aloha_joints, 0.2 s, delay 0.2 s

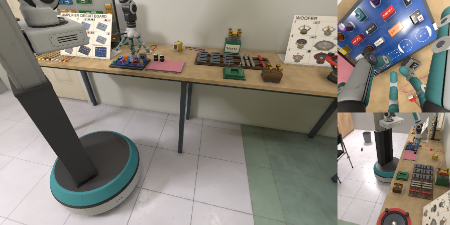R joints -16 41 111 -2 30 -17, 516 130 848, -4 -3 -100, 82 57 -5, 27, tips 0 -22 146, 113 -37 129, 13 17 147, -13 17 148, -113 -37 129. Torso joints 734. Base. Camera -81 -889 1239, 52 58 -63, 74 -67 -1
[-0.285, 0.721, 1.940, -0.034, 0.522, -0.292, 0.17, 0.000, -0.022, 0.146, 0.113, -0.037, 0.129, 0.013, 0.017, 0.147, -0.013, 0.017, 0.148, -0.113, -0.037, 0.129, 0.734, 0.000, 0.000, 0.000]

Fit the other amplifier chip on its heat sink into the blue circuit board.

[-0.325, 0.814, 1.784, -0.081, 0.681, -0.229, 0.35, 0.000, -0.035, 0.147, 0.113, -0.037, 0.129, 0.021, 0.029, 0.147, -0.021, 0.028, 0.147, -0.113, -0.037, 0.129, 0.734, 0.000, 0.000, 0.000]
